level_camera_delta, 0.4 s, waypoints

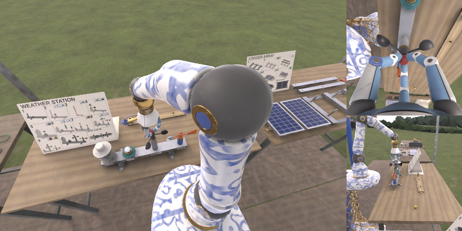R -104 538 353, 0 100 1, 13 -1 99, 12, tips 0 -14 145, 11 6 145, -13 8 145. Base. Head -14 50. Camera 757, 0 77 64, 100 0 0

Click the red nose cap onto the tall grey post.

R501507500500499500488t500519489i477488485m524486483 B500500500 E501500
